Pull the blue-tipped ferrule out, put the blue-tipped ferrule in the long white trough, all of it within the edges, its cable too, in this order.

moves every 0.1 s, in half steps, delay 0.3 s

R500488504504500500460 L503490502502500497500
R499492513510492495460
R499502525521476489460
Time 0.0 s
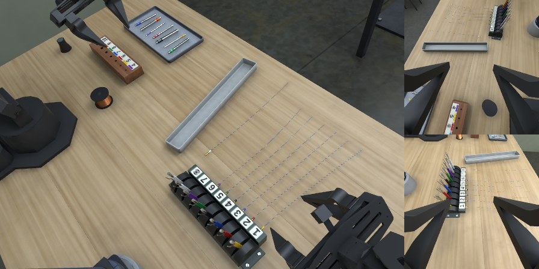C554 R517619299450563560575497566066 L442602398561566456436508424066

R494514536530460481460
R493522545539446475468
R490526550543440473500
R486530553544434471500
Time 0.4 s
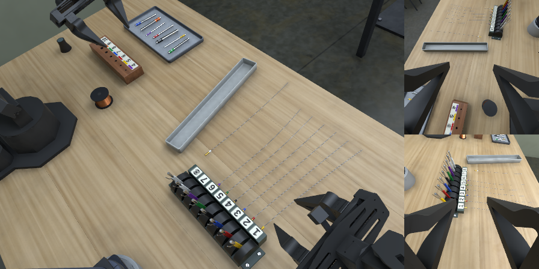C554 R516622300447561558566487574037 L442602398561566456436508424066

R482534552545432469500
R478540550543430468500
R474542545543428465500
R467544541541428464500
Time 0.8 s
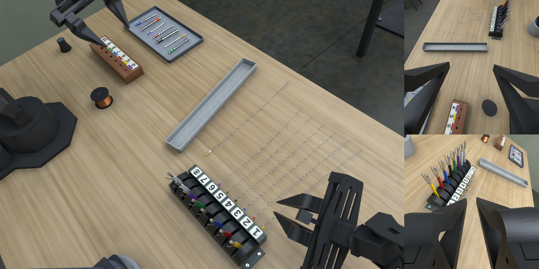C554 R513629307437559550530460586014 L442602398561566456436508424066

R464544539541428464500
R465544537539432463500
R470538533534442467500
R476528527527454472500
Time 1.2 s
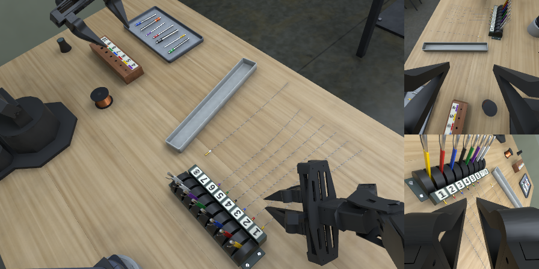C554 R510638312431563537487439578014 L442602398561566456436508424066

R485516521519468481500
R489502517514482490500
hold
hold
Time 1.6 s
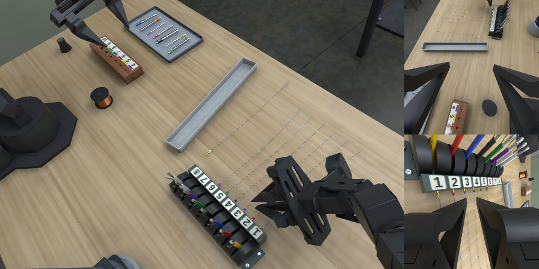C554 R506645315433569527457434561014 L442602398561566456436508424066

R495488511504498498500
R494496513495498490500
R492504514484500483500
R487512513477498476500
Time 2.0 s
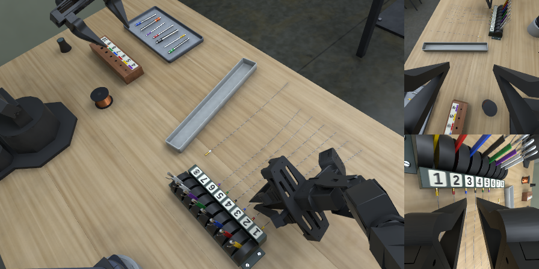C554 R505646316433570526453434559014 L442602398561566456436508424066

R484514511475496473500
R484514511478496475500
R482514510485496479500
R482518506491496488500
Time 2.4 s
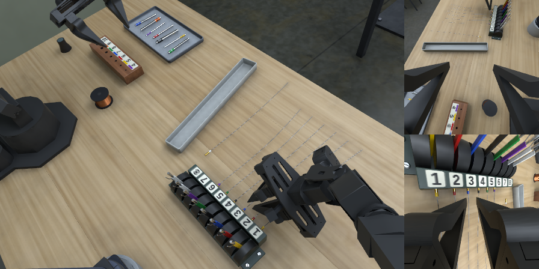C554 R505649316441579516448448567014 L442602398561566456436508424066

R481518500
R486512500
hold
hold
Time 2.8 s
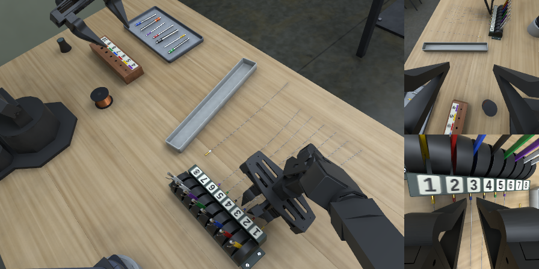C554 R502654315449586508442459571014 L442602398561566456436508424066

hold
R493494503502498501486
hold
hold
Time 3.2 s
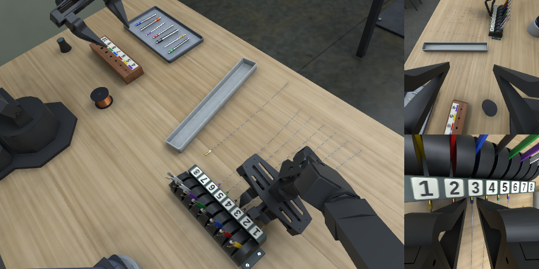C554 R502655316449586508442459571014 L442602398561566456436508424066

hold
R498492503503498499500
R514488516506502499500
R530484528508506495500
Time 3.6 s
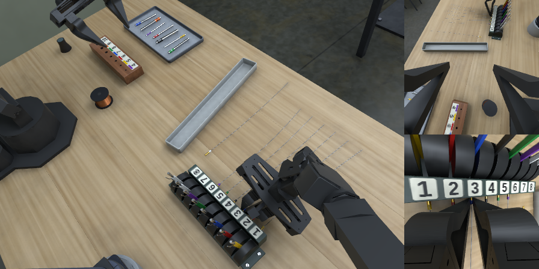C554 R501655316449585508443459571003 L442602398561566456436508424066

R543482536509508494500
R556484542509510494500
R562484544510514495500
R560484540509514496500
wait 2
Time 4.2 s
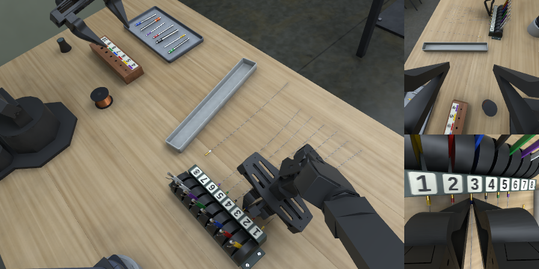C554 R505654318451587510443459571003 L442602398561566456436508424066

R504486517506502499500
hold
R502480515507502500500
R500458514518498502500
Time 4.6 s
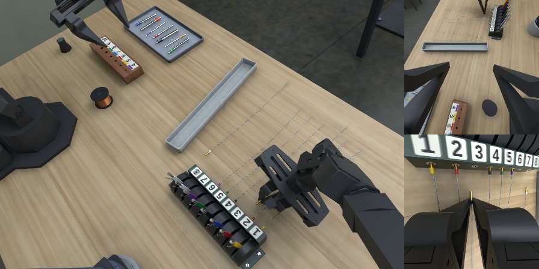C554 R511654320453587513445459573003 L442602398561566456436508424066

R496432514530494505500
R497402517546490505500
R498380522555490506500
R493374531560488509500
R483376543561488512500
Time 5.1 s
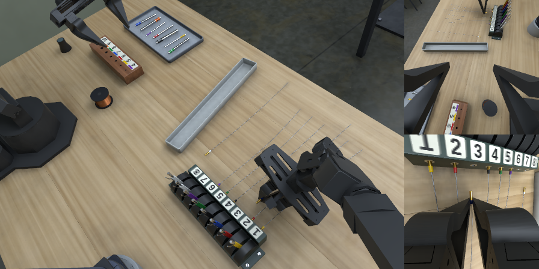C554 R510652321452586518443454568003 L442602398561566456436508424066

R457388565557484519500
R431404589552480523500
R405420611545476523500
R386448620534476521500 L502490501
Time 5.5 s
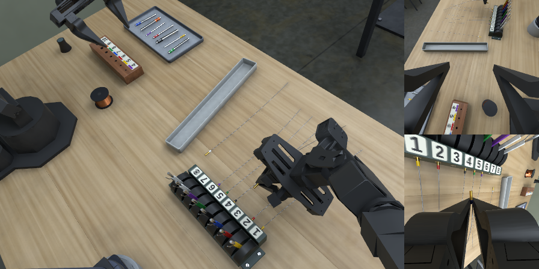C554 R508637325445575537441434546003 L442602398561566456436508424066

R382470618522480514500
R386484611516486505500
R389494603510492495500
R390500594507496485500
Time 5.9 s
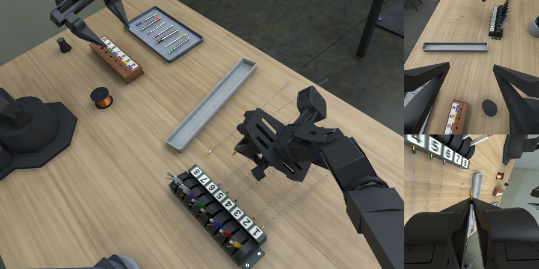C554 R495628341433560544445420525003 L442602398561566456436508424066

R396500584504498482500
R405498573504498482500
R426492558506498483500
R448488545506498487500
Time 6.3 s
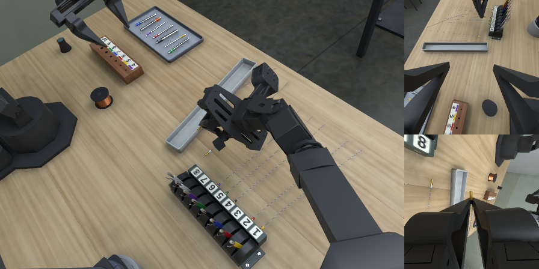C554 R478631356433561542442421522003 L442602398561566456436508424066

R469480530
R486476519507500497500
R493472512
hold
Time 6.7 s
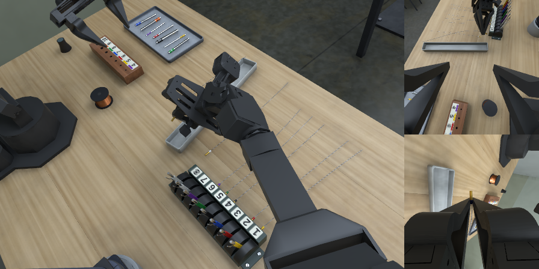C554 R467634364439567541435427522003 L442602398561566456436508424066

R493470507506500501500
hold
hold
hold
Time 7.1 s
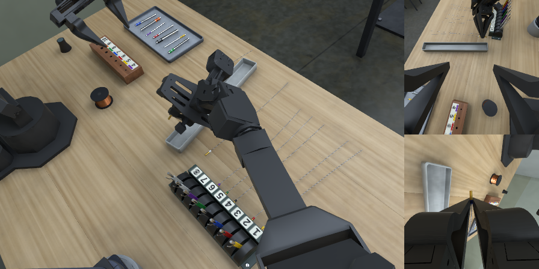C554 R466635365440568541434428522003 L442602398561566456436508424066

hold
hold
hold
hold
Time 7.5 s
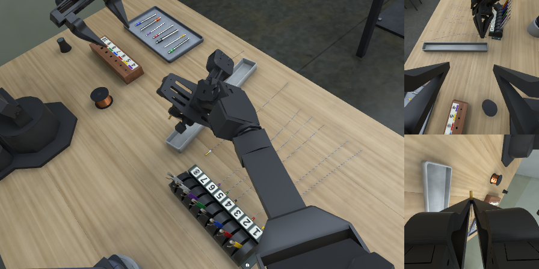C554 R466635365440569541433429522003 L442602398561566456436508424066

hold
hold
hold
hold
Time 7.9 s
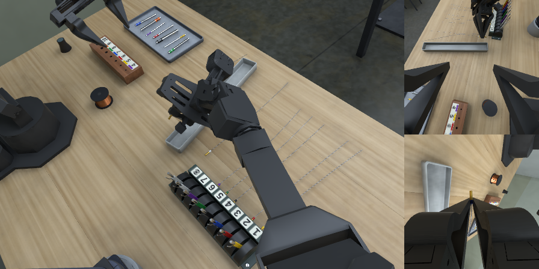C554 R466635365440569541433429522003 L442602398561566456436508424066

hold
hold
hold
hold
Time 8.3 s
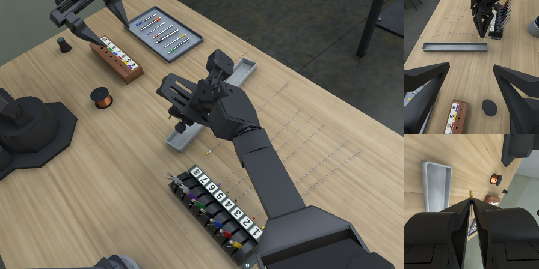C554 R466635366440569541433429522003 L442602398561566456436508424066

hold
hold
hold
hold
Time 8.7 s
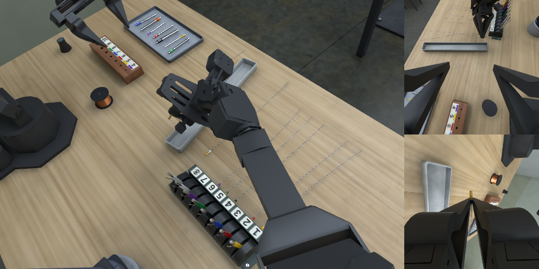C554 R466635366440569541433429522003 L442602398561566456436508424066

hold
hold
hold
hold
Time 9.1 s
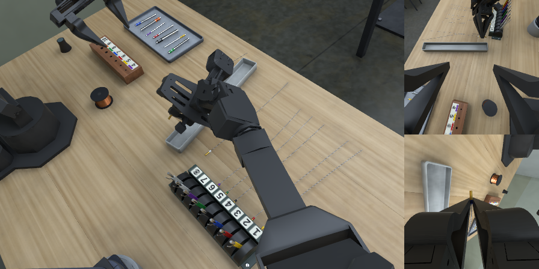C554 R466635366440569541433429522003 L442602398561566456436508424066

hold
R496496502502500504500
R497520501497500505500
R494538501488502500500
R496542502480506495500
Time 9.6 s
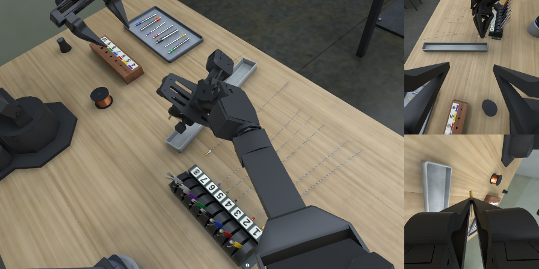C554 R466635366440568541434428522003 L442602398561566456436508424066

R497530505475508487500
R494516506477510481500
R492514502479508480500
R492512502486506482500
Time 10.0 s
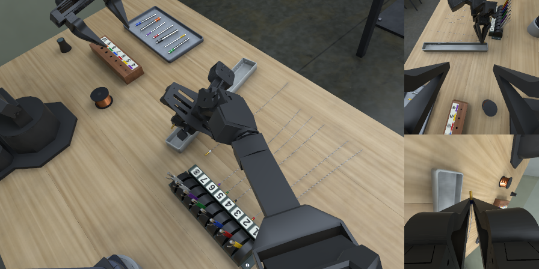C554 R467646365444576533432435534003 L442602398561566456436508424066

R493508503491502488500
R494500506
R496488507
hold
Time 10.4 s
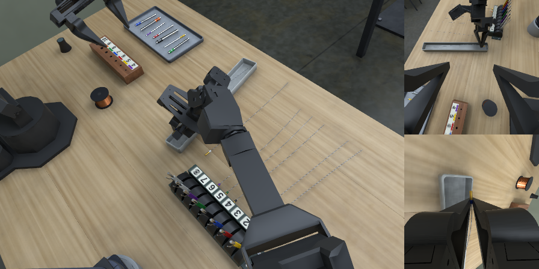C554 R466653364453584525428446544003 L442602398561566456436508424066

hold
hold
hold
R494474499503502499500
